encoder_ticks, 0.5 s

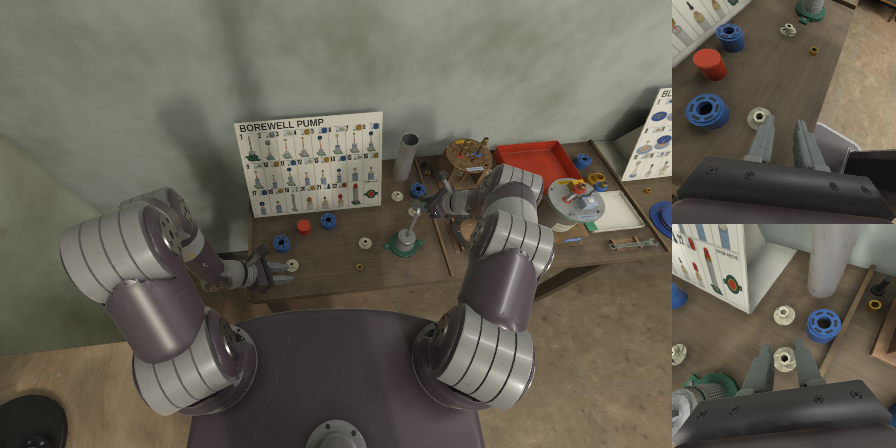R joints 27 83 14 58 80 41 38, 579 -287 56, 48 48 -73, 71 -71 0, 31. L joints 25 43 77 65 93 45 -7, 338 141 57, 27 -65 -71, -92 -39 1, 29. Torso joints 821. Base. Head -1 60. Camera 10 -1 920, 50 -1 -87, -2 -100 0
2350,2988,2210,2705,2956,2513,2481,31,2327,2541,2928,2784,3109,2560,1967,29,821,0,0,2048,2038,2732

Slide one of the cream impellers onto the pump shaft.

2350,2988,2216,2702,2975,2511,2464,31,2436,2588,2883,2772,2987,2529,1975,29,821,0,0,2048,2038,2732
